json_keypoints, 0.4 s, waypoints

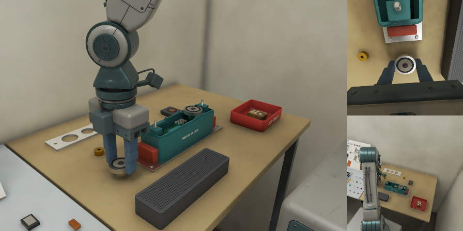R 463 255 833, 0 0 -100, -99 -10 0, 45. Camera 70 514 1138, 64 -65 -41, -70 -71 2
{"arm": {"points": [462.9, 255.2, 953.1, 495.4, 257.9, 833.2, 431.1, 251.4, 833.1]}}

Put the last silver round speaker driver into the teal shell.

{"arm": {"points": [464.7, 236.5, 1029.2, 493.3, 238.9, 909.3, 437.1, 233.2, 909.1]}}
